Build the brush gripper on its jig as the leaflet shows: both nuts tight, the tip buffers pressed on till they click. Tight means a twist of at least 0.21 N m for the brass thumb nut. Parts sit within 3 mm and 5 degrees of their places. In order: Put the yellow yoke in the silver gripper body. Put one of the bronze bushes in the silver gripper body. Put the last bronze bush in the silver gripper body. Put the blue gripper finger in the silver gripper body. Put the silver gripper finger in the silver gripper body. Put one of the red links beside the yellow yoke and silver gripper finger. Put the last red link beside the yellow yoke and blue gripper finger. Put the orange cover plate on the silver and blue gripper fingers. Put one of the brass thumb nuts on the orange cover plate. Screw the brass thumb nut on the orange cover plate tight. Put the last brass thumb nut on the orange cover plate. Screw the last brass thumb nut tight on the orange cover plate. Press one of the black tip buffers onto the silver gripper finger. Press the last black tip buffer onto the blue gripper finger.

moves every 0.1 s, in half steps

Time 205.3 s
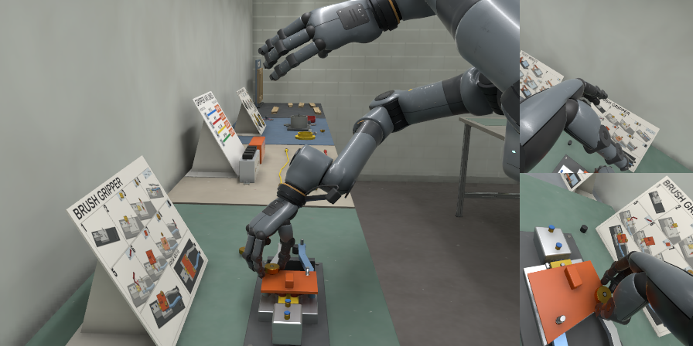C514 R506607495500600501416501446032t516522623i526574625m506567624r487542558e585536572 L516501465453555569581496558096t517513622i529394623m506393625r482393621e569511366

R506500498497424497500i499492499
R511500494499428496500i499489498
R518500490499430496500i499487497
R525500486499428496500t501501500i499491498m500499500r500499505e479518475
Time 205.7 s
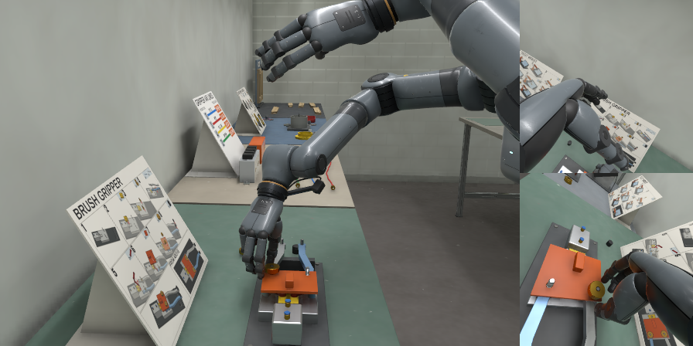C514 R502606497498600501453500412033t516523623i526577626m506567624r487542558e579527569 L515502465453555569581496558096t517513622i529394623m506393625r482393621e569511366

R532500483498434494500t501504500i499491499m500495500r500498509e483536474
R539500485498446492500i499493499
R546500485498464492500t500504500i499493499m500495500r500500504
Rt500503500i499492499m500495500
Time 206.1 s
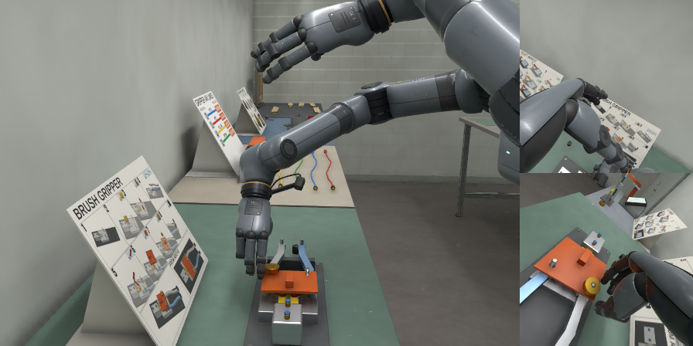C514 R499607496496600500483500401025t517526623i526574625m506563624r487540567e576532564 L513502464453555569581495559096t517513622i529394623m506393625r482393621e569511366

R554498491499500492500t500503500m500495500 L525490500
R555498495501514491500t500503500i499493499m500495500 L528490504
R552500498501534491500t500503500i499492499m500495500
R549502497502550493500t500503500m500495500
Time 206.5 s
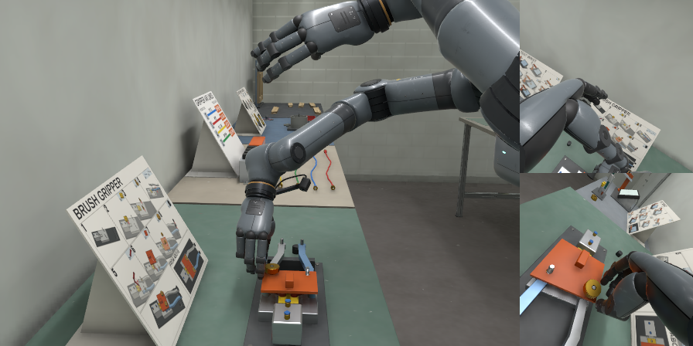C514 R500607496497600501467500406018t517530623i526573626m506556625r487540567e579530568 L514502465453555569581495558096t517513622i529394623m506393625r482393621e569510366

R544502494500560494500t500503500m500495500
R537502490498564494500t500503501i499488499e516522510 L515494495
R527504487498564494500t500499500i499486498e519542507
R516504484496566495500t501502499i499487497m500499499
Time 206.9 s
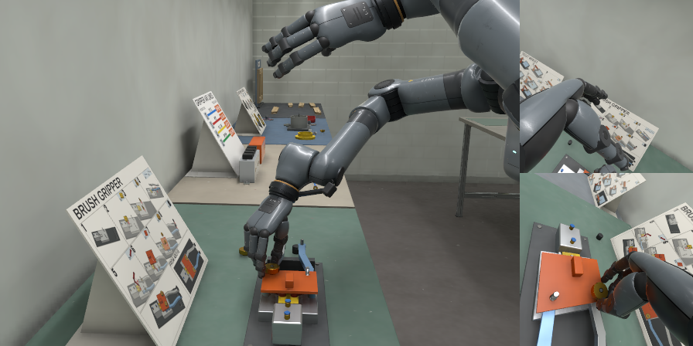C514 R505606496498600502426500433018t515530624i526576627m506552625r487540567e584533572 L518500465453554569581496558096t517513622i529394623m506393625r482393621e569511366

R508506487496578495500t502511496i499485496m500495497r500500498 L491506499
R506504487497592497500t503521493i499489496m500490494r500500497 L497502497
R508500487498600501500t506529490i499489497m500488494
R506500487499602503500r500500497e479558448
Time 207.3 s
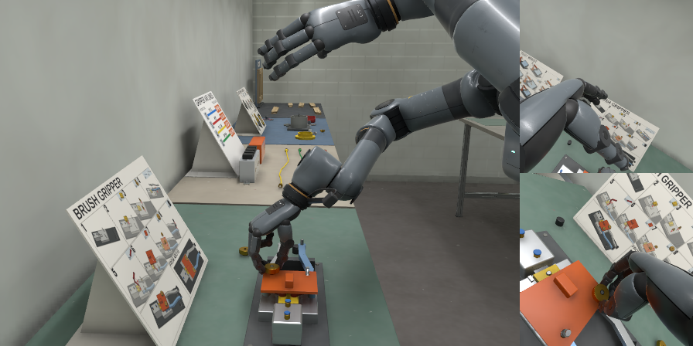C514 R506607497501600501400501491013t512530623i525566624m506552624r487540564e586545568 L516501465453555569581496558096t517513622i529394623m506393625r482393621e569511366

R503500484499602503500m500488494r500500497e468550435
R499498484501602502500t508524492i499487497r500500497e462548422 L498502492
R494498483501604502500m500493496r500500497e460546410
R493496483501600502500e465540404
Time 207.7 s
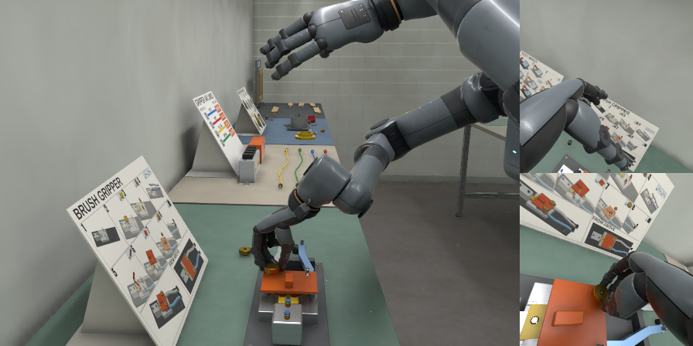C514 R507607497501600500421500562006t508533622i525564624m506548623r487540561e579555554 L517501465453555569581496558096t517513622i529394623m506393625r482393621e569511366

R494496481501578502500t510523492r500501497e474528418 L496500495
R492496482501554502500t511523492i499488497m500491496e481516441
R491496484498530501500
Ri499488496r500501498
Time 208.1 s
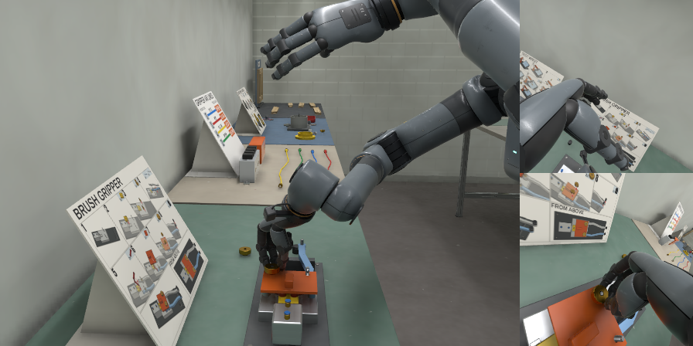C514 R508607497501600501453500588000t506539621i525563625m506547623r487541558e576559543 L517501465453555569581496558096t517513622i529394623m506393625r482393621e569511366

Rt513519493i499487496m500490495
L494502496
Rr500501500
R489498485t512513496i499491497m500496496r500500502 L494502496
Rt509499500i500500499m500511500r500499505
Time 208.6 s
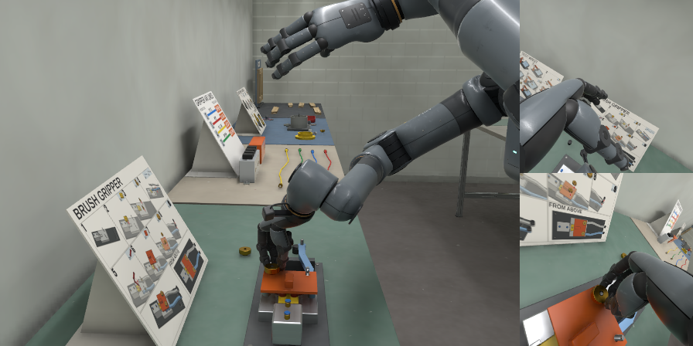C514 R508607497501600501454500589000t506539621i525563625m506547624r486543557e576560543 L517501465453555569581496558096t517513622i529394623m506393625r482393621e569511366

Rt507488502i501506500m500524503r500497507
Rt507485503i501507500m500521502r500498508
Rt509485503i501506500m500516500
Rt510491501m500505499
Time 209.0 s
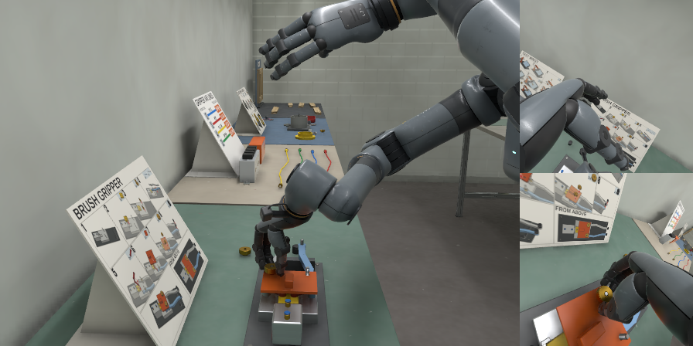C514 R506607494501600500453500588029t512525623i526570624m506570625r487540566e575559542 L516501464452554569581496559096t517513622i529394623m506393625r482393621e569511366

R501500504t506497500i500501500 L501500504
Rt502501500i500499500m500499500 L504498507
R501498504t499503500
R500500500500496500500m500499500
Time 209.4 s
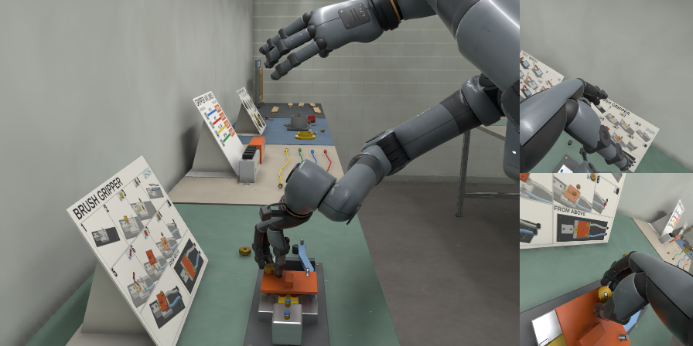C514 R506607495500600500454501589032t517522623i526571624m506571624r487540566e575559542 L517501465453554569581496559096t517513622i529394623m506393625r482393621e569511366

R499500498500486500500
R499500498500472500500 L499500498
R500500500500444500500
R501500502500420500500e521468573 L502500499
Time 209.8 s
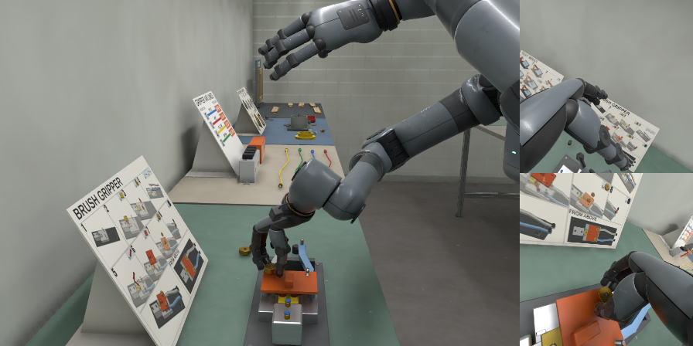C514 R506607495501600500435500576031t517523623i526570624m506570624r487540566e577558548 L516501464453554569581496558096t517513622i529394623m506393625r482393621e569511366

R500500500498408501500
R502500499498404501500
R502500499497404499500e531454572
R501500502497404499500
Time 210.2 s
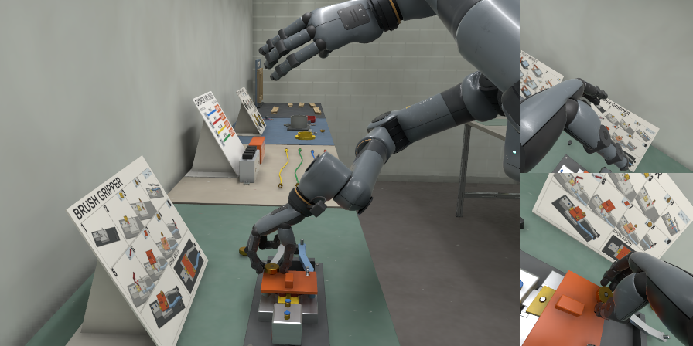C514 R506607495501600501401500516031t517523623i526570624m506570624r487540566e583549564 L517501465453554569581496558096t517513622i529394623m506393625r482393621e569511366

R501500502497404499500
R500500500498406501500
R500500500498412501500e497438522
R500502500497416499500
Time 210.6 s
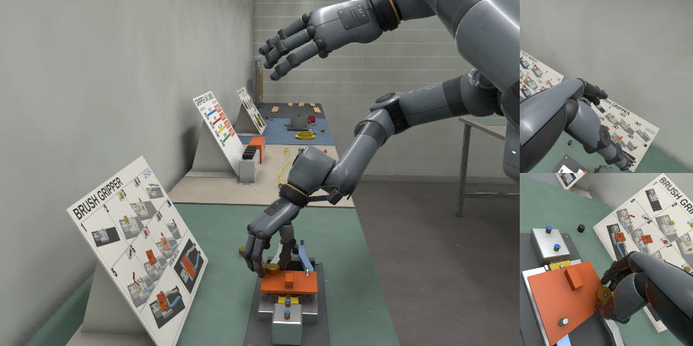C514 R506607495500600501413500450033t517523624i526575625m506570624r487540566e585538572 L516501465453554569581496558096t517513622i529394623m506393625r482393621e569511366

R502502499497428497500i500498499m500495500e473430496
R507500496497444497500i500498499
R514500491499466498500i500498499m500495500
Ri500499500m500495500
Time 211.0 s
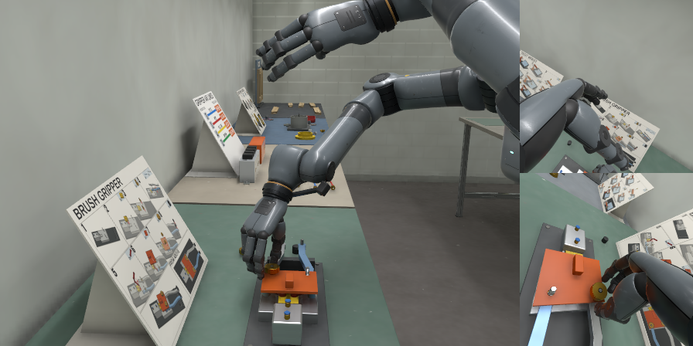C514 R504607496499600501439500421033t517523623i526579625m506566625r487540566e581527570 L515502465453555569581496558096t517513622i529394623m506393625r482393621e569511366

R521500487499502498500i500499500m500495500
R521500487497518497500i500499500m500495500
R517500488497538497500i500500499m500495500e517538507
R513500489499560498500m500495500e525560507
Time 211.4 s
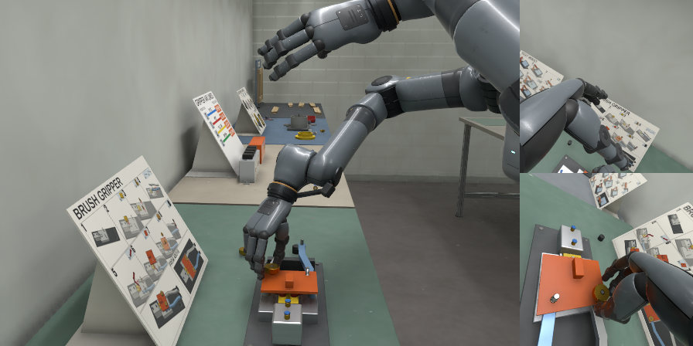C514 R505607495500600501428500431031t517523623i527582625m506560625r487540566e583531572 L516501465453555569581496558096t517513622i529394623m506393625r482393621e569511366

R509500495500576500500t500501500i500499500m500499500
R505502496500588500500t501511498i500495500m500494497r500500499
R503502497500594500500t502520495i499491500m500488494r500500497
R502502499500596500500t503524493i499489499m500485492
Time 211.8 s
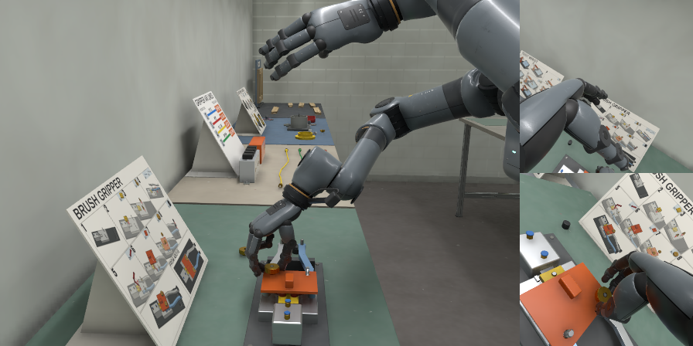C514 R506607495500600501401501485028t515525623i526576624m506562626r487540565e585544569 L516501464453555569581496558096t517513622i529394623m506393625r482393621e569511366

R501500497500598500500r500500497e474548445
R499498492501598502500t505523493i500493498m500484493r500500497
R496496489501596502500t505522493m500487496r500500497e461534424
R494498487501596502500r500500497e459526419
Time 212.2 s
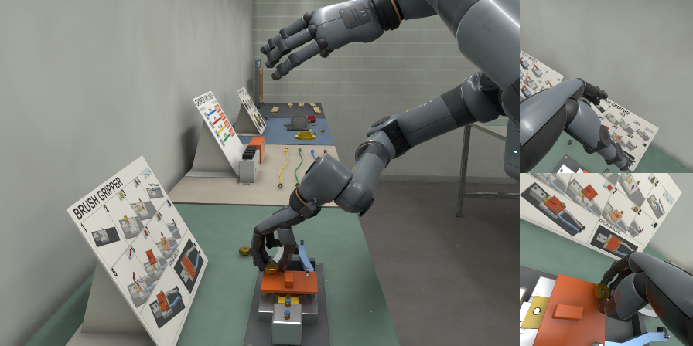C514 R508607497501600500415501553012t512532622i526569623m506552622r487540561e580553557 L517501465453555569581496558096t517513622i529394623m506393625r482393621e568511366

R489496487503588501500t507520494i500497500r500500497e464524415 L496502493
R489496485503568501500e475522428
R487496487501544502500r500501498e484512451
R486496490501522502500
